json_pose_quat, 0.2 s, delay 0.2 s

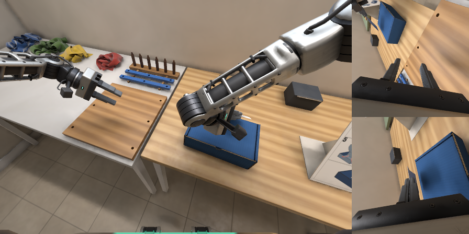R 400 -196 188, 37 -76 -53, -59 25 -77, 0. L 510 232 157, -1 -77 -64, 1 64 -77, 50. Base. Head 0 52. Camera 115 0 540, 62 0 -79, 0 -100 0
{"right": {"position": [0.400, -0.196, 0.188], "rotation": [0.006, -0.374, 0.791, -0.483], "gripper": 0.000}, "left": {"position": [0.510, 0.232, 0.157], "rotation": [0.001, -0.006, -0.906, 0.423], "gripper": 0.050}, "base": [0.000, 0.000, 0.000], "head": [0.000, 0.905]}

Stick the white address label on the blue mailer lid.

{"right": {"position": [0.386, -0.189, 0.159], "rotation": [-0.007, -0.366, 0.792, -0.488]}, "left": {"position": [0.509, 0.232, 0.157]}}
